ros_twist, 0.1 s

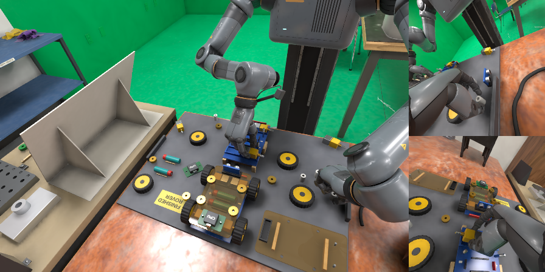R 558 -23 71, -9 22 -97, 97 -20 -14, 9, tips 18 28 124, 25 63 125, 6 45 63, -14 43 56. L 575 225 32, -5 -2 -100, 75 67 -5, 8, tips 17 -30 123, 25 -64 124, 6 -44 75, -13 -40 66. Camera 992 161 595, -56 -45 -69, -53 84 -12

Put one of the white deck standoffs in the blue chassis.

right_twist: {linear: {x: -0.017, y: 0.003, z: -0.022}, angular: {x: 0.00, y: -0.40, z: -0.01}}
right_gripper: {position: 0.000}
right_thumb: {thumb_x: 0.000, thumb_y: 0.000, thumb_z: 0.000}
right_index: {index_x: 0.000, index_y: 0.000, index_z: 0.000}
right_middle: {middle_x: 0.000, middle_y: 0.000, middle_z: 0.000}
right_ring: {ring_x: 0.000, ring_y: 0.000, ring_z: 0.000}
left_twist: {linear: {x: 0.000, y: 0.000, z: 0.000}, angular: {x: 0.00, y: 0.00, z: 0.00}}
left_gripper: {position: 0.004}
left_thumb: {thumb_x: 0.000, thumb_y: -0.009, thumb_z: 0.000}
left_index: {index_x: -0.001, index_y: 0.009, index_z: 0.000}
left_middle: {middle_x: 0.000, middle_y: 0.000, middle_z: 0.000}
left_ring: {ring_x: 0.000, ring_y: 0.000, ring_z: 0.000}
